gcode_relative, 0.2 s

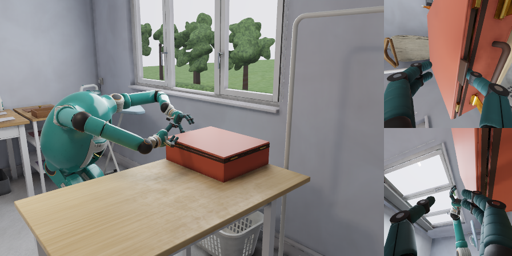R 670 -84 196, 23 97 6, -22 11 -97, 50, tips 0 -34 145, 12 33 146, -12 33 147. L 644 172 157, 83 -39 -40, -36 18 -92, 60, tips 0 39 145, 12 -38 147, -12 -38 147. Base. Camera 1332 -1538 624, -35 90 -25, 93 36 -1

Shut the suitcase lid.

T1 G91 G1 X0.0 Y0.0 Z0.0 A0.0 B0.0 C0.0 S50.3
T2 G91 G1 X0.0 Y0.1 Z-2.8 A0.5 B0.1 C0.0 S57.6
